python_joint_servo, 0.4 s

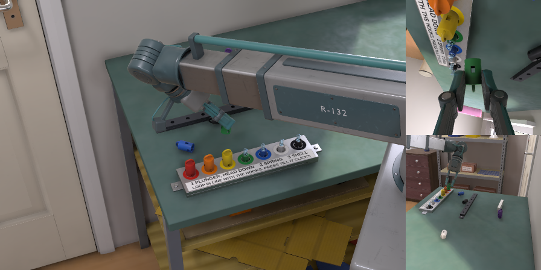R joints 12 78 72 72 -27 -106 -68, 509 -199 102, -53 -34 -78, 75 -62 -23, 21. Torso joints 695. Base. Camera 82 825 1059, 31 -67 -67, -92 -38 -5
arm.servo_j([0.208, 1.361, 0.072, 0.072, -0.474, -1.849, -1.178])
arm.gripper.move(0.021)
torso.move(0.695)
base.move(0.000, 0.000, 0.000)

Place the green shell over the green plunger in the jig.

arm.servo_j([0.099, 1.247, 0.059, 0.059, -0.666, -1.888, -0.831])
arm.gripper.move(0.000)
